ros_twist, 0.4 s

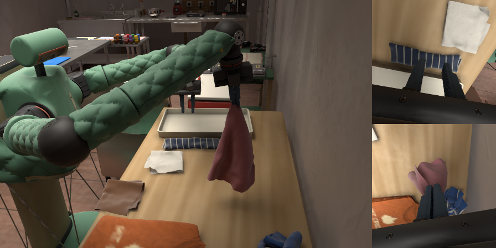R 856 -298 371, 13 7 -99, 99 8 13, 2. L 680 -37 231, 0 0 -100, -100 1 0, 30. Base. Camera 799 -1165 746, -10 88 -46, 99 9 -4

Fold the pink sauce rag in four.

right_twist: {linear: {x: 0.001, y: -0.002, z: 0.012}, angular: {x: 0.00, y: 0.00, z: 0.00}}
right_gripper: {position: 0.000}
left_twist: {linear: {x: 0.032, y: -0.026, z: 0.025}, angular: {x: -0.14, y: 0.00, z: 0.00}}
left_gripper: {position: 0.030}
cmd_vel: {linear: {x: 0.000, y: 0.000}, angular: {z: 0.000}}
